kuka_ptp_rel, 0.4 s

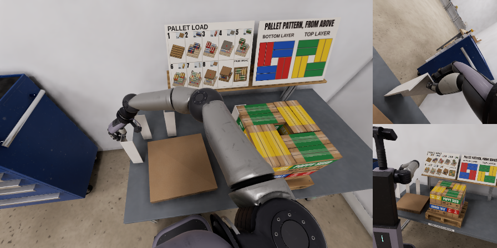R joints 96 10 59 63 -36 -40 -58, 553 97 224, 0 0 -100, 11 99 0, 0, tips 13 34 104, 17 47 105, 4 45 105, -11 42 103. Torso joints 784. Base. Head -23 53. Camera 120 -30 788, 56 -24 -80, -39 -92 0

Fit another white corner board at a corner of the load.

PTP_REL {A1 11.04, A2 5.87, A3 4.70, A4 9.43, A5 0.12, A6 -9.59, A7 1.09}
SET_thumb({thumb_x -1.3, thumb_y -0.6, thumb_z 0.3})
SET_middle({middle_x -0.1, middle_y -1.0, middle_z 0.1})
SET_ring({ring_x -0.2, ring_y -1.3, ring_z -0.6})
